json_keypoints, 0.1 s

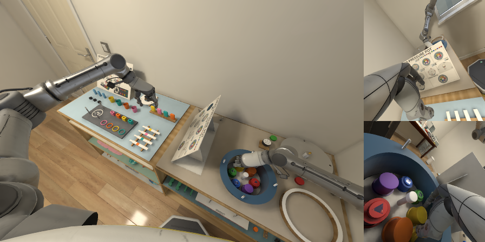R 485 -273 899, 30 6 -95, -18 98 1, 32, tips 13 18 134, 16 84 136, 7 47 79, -11 43 71. L 620 256 1154, 0 0 -100, -1 100 0, 42, tips 12 -11 134, 16 -90 135, 6 -47 80, -11 -43 71. Base. Camera 133 11 1628, 65 9 -76, 14 -99 0
{"right": {"points": [449.2, -280.0, 1013.8, 489.5, -298.1, 899.2, 480.0, -247.4, 899.5], "thumb": [13.2, 17.8, 133.7], "index": [16.1, 84.0, 135.6], "middle": [6.8, 47.1, 79.1], "ring": [-10.7, 43.3, 70.5]}, "left": {"points": [619.3, 256.0, 1274.3, 619.3, 286.9, 1154.3, 620.0, 225.3, 1154.3], "thumb": [12.1, -11.2, 134.0], "index": [15.8, -90.5, 135.4], "middle": [6.2, -47.5, 80.3], "ring": [-11.1, -43.1, 71.2]}, "base": [0.0, 0.0, 0.000]}

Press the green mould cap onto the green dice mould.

{"right": {"points": [449.2, -279.9, 1013.8, 489.5, -298.1, 899.2, 480.0, -247.3, 899.5], "thumb": [13.1, 17.9, 133.7], "index": [16.2, 83.3, 135.1], "middle": [6.9, 47.2, 80.3], "ring": [-10.7, 43.2, 70.8]}, "left": {"points": [619.4, 256.2, 1274.2, 619.3, 287.0, 1154.2, 620.0, 225.4, 1154.2], "thumb": [12.2, -11.5, 133.9], "index": [15.9, -90.6, 135.4], "ring": [-11.1, -43.1, 71.3]}}
